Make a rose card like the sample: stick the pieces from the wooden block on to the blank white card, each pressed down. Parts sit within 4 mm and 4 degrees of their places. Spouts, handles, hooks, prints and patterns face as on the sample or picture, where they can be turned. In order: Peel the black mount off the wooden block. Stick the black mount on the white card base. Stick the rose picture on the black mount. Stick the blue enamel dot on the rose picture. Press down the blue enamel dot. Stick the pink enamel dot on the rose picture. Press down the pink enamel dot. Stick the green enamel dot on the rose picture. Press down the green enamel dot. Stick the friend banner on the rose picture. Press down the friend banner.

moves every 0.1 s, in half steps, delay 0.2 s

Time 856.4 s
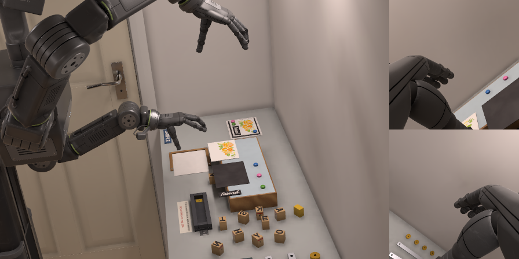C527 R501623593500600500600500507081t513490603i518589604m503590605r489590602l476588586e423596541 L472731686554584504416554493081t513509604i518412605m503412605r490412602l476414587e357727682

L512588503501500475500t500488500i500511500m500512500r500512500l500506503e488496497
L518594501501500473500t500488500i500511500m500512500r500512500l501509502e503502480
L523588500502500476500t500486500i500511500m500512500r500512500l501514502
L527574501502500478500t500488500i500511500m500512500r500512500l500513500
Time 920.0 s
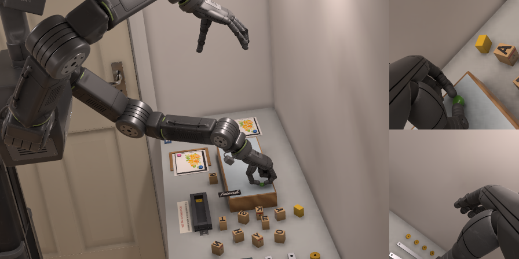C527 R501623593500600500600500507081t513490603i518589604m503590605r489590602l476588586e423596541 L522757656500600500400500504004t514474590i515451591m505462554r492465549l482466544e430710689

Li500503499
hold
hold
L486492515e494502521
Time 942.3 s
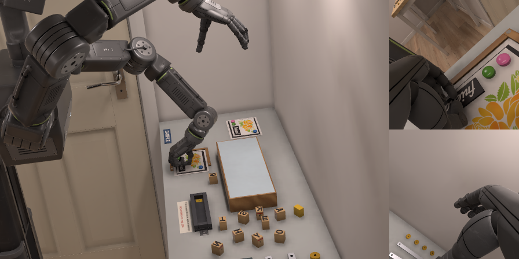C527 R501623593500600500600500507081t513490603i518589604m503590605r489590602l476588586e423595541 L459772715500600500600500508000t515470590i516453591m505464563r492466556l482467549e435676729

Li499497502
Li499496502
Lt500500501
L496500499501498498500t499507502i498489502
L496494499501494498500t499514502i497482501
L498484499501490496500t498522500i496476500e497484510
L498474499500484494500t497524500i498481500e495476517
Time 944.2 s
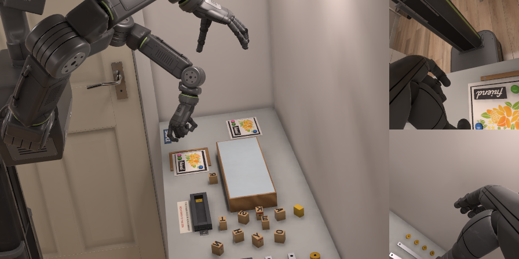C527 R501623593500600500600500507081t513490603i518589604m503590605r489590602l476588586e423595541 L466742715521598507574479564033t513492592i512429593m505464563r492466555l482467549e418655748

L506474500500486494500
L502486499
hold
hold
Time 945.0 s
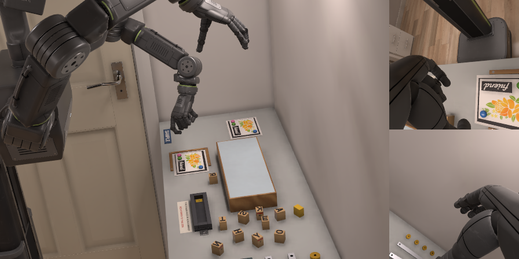C527 R501623594500600500600500507081t513490603i518589604m503590605r489590602l476588586e423596541 L468737715524597509566477571033t513492592i512429593m505464563r492466555l482467549e415653750

hold
hold
hold
hold
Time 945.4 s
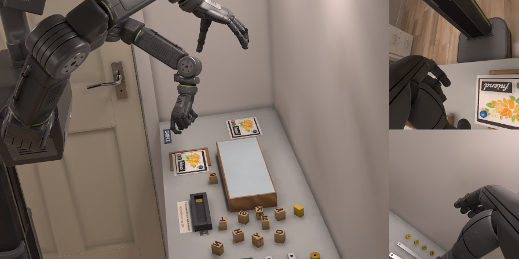C527 R501623594500600500600500507081t513490603i518589604m503590605r489590602l476588586e423596541 L468737715524597509566477571033t513492592i512429593m505464563r492466555l482467549e415653750

done
